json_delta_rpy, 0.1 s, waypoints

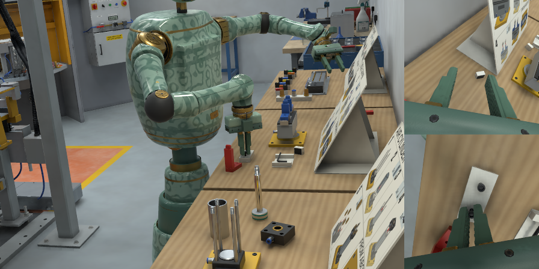R 369 -205 33, -1 1 -100, 70 71 0, 8. L 510 331 202, 54 -63 -55, -76 -65 1, 42. Base. Camera 1147 -1761 610, -49 82 -28, 87 49 -9

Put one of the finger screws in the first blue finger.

{"right": {"position": {"x": 2.2, "y": 6.0, "z": 26.9}, "rotation": {"roll": -0.3, "pitch": -0.4, "yaw": -0.5}, "grip": 0.00}, "left": {"position": {"x": -0.6, "y": -0.1, "z": 0.0}}, "base": {"forward": -0.1, "left": -0.2, "turn_left": 0.0}}
